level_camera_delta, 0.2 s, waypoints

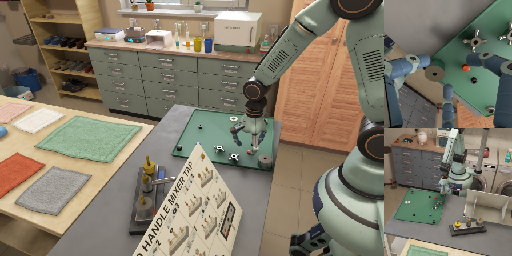R 191 631 736, -1 100 0, -4 0 100, 60, tips 0 -38 140, 34 19 140, -32 19 140. Base. Camera 738, -3 59 81, 100 5 0

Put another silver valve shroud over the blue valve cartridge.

R564533503501513499499t500500500i500501500m500500500 B500500500
